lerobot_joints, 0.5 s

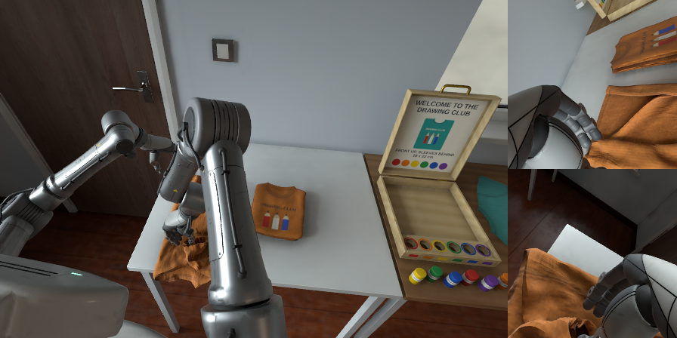R joints 125 12 -135 102 -157 -7 -79, 496 42 35, -3 -21 -98, 10 97 -21, 31, tips 15 27 134, 25 74 135, 6 74 135, -11 74 131. L joints 53 41 -31 102 68 -81 1, 696 146 164, 0 0 -100, -60 80 0, 32, tips 15 -26 134, 25 -75 136, 6 -75 135, -11 -75 132. Torso joints 634. Base. Camera 25 -223 863, 71 7 -70, 13 -99 4
{"right_j1.pos": 125.0, "right_j2.pos": 12.0, "right_j3.pos": -135.1, "right_j4.pos": 102.2, "right_j5.pos": -157.5, "right_j6.pos": -7.5, "right_j7.pos": -79.5, "right_grip.pos": 29, "right_thumb_x.pos": 14.8, "right_thumb_y.pos": 27.3, "right_thumb_z.pos": 133.8, "right_index_x.pos": 24.8, "right_index_y.pos": 74.1, "right_index_z.pos": 135.4, "right_middle_x.pos": 6.3, "right_middle_y.pos": 74.0, "right_middle_z.pos": 135.0, "right_ring_x.pos": -11.3, "right_ring_y.pos": 74.2, "right_ring_z.pos": 131.3, "left_j1.pos": 52.7, "left_j2.pos": 40.7, "left_j3.pos": -31.0, "left_j4.pos": 102.0, "left_j5.pos": 67.7, "left_j6.pos": -80.9, "left_j7.pos": 0.8, "left_grip.pos": 31, "left_thumb_x.pos": 14.5, "left_thumb_y.pos": -26.2, "left_thumb_z.pos": 134.4, "left_index_x.pos": 24.5, "left_index_y.pos": -75.2, "left_index_z.pos": 135.8, "left_middle_x.pos": 6.3, "left_middle_y.pos": -74.5, "left_middle_z.pos": 135.2, "left_ring_x.pos": -11.3, "left_ring_y.pos": -75.4, "left_ring_z.pos": 131.6, "t1.pos": 634.1, "forward.pos": 0.0, "left.pos": 0.0, "turn_left.pos": 0.0}

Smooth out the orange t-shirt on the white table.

{"right_j1.pos": 127.4, "right_j2.pos": 20.3, "right_j3.pos": -133.6, "right_j4.pos": 105.2, "right_j5.pos": -143.7, "right_j6.pos": -7.7, "right_j7.pos": -93.0, "right_grip.pos": 47, "right_thumb_x.pos": 13.7, "right_thumb_y.pos": 18.1, "right_thumb_z.pos": 133.8, "right_index_x.pos": 24.8, "right_index_y.pos": 83.4, "right_index_z.pos": 135.4, "right_middle_x.pos": 6.3, "right_middle_y.pos": 83.3, "right_middle_z.pos": 135.0, "right_ring_x.pos": -11.3, "right_ring_y.pos": 83.8, "right_ring_z.pos": 131.3, "left_j1.pos": 52.8, "left_j2.pos": 40.7, "left_j3.pos": -31.0, "left_j4.pos": 102.0, "left_j5.pos": 67.7, "left_j6.pos": -80.9, "left_j7.pos": 0.9, "left_grip.pos": 31, "left_thumb_x.pos": 14.6, "left_thumb_y.pos": -25.7, "left_thumb_z.pos": 134.2, "left_index_x.pos": 24.6, "left_index_y.pos": -75.2, "left_index_z.pos": 135.9, "left_middle_x.pos": 6.4, "left_middle_y.pos": -74.5, "left_middle_z.pos": 135.2, "left_ring_x.pos": -11.3, "left_ring_y.pos": -74.6, "left_ring_z.pos": 131.6, "t1.pos": 633.7, "forward.pos": -0.2, "left.pos": 0.1, "turn_left.pos": 0.0}
